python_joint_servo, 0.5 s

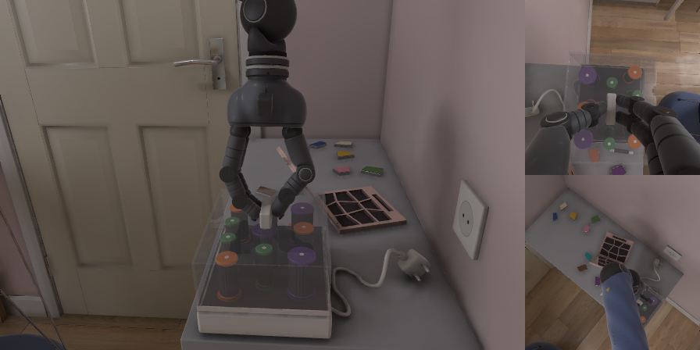R joints 124 21 -136 93 -74 25 -25, 826 -263 150, -4 -28 -96, -99 10 2, 10, tips 0 -19 175, 15 13 177, -15 14 177. Torso joints 571. Base. Camera 833 -799 441, -2 91 -41, 100 0 -3
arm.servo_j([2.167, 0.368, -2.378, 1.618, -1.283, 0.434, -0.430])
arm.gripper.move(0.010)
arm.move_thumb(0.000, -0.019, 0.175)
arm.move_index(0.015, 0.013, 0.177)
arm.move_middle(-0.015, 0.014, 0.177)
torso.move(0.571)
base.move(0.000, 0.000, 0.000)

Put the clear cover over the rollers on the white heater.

arm.servo_j([2.161, 0.370, -2.378, 1.620, -1.280, 0.428, -0.426])
arm.gripper.move(0.018)
arm.move_thumb(0.000, -0.024, 0.175)
arm.move_index(0.015, 0.017, 0.177)
arm.move_middle(-0.015, 0.017, 0.177)
